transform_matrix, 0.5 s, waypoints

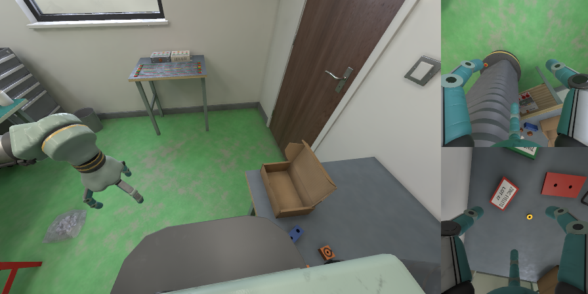R 36 -741 136, 1 1 -100, 15 99 1, 116, tips 0 -66 146, 57 33 146, -57 32 147. L 362 258 199, 0 0 -100, 100 0 0, 116, tips 0 66 147, 57 -33 146, -57 -33 146. Base. Head -8 48. Camera 100 -12 652, 66 -9 -74, -14 -99 0
right matrix: -0.989 0.150 0.006 0.036 0.150 0.989 0.008 -0.741 -0.005 0.009 -1.000 0.136; gripper: 0.116; thumb: 0.000 -0.066 0.146; index: 0.057 0.033 0.146; middle: -0.057 0.032 0.147
left matrix: 0.005 1.000 0.001 0.362 1.000 -0.005 -0.005 0.258 -0.005 0.001 -1.000 0.199; gripper: 0.116; thumb: 0.000 0.066 0.147; index: 0.057 -0.033 0.146; middle: -0.057 -0.033 0.146
base: 0.000 0.000 0.000
head: -0.140 0.836

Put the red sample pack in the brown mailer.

right matrix: -0.965 0.262 0.003 0.016 0.262 0.965 0.002 -0.773 -0.002 0.003 -1.000 0.114; gripper: 0.117; thumb: 0.000 -0.066 0.147; index: 0.057 0.033 0.147; middle: -0.057 0.033 0.147
left matrix: 0.005 1.000 0.002 0.362 1.000 -0.005 -0.005 0.259 -0.005 0.002 -1.000 0.199; thumb: 0.000 0.066 0.146
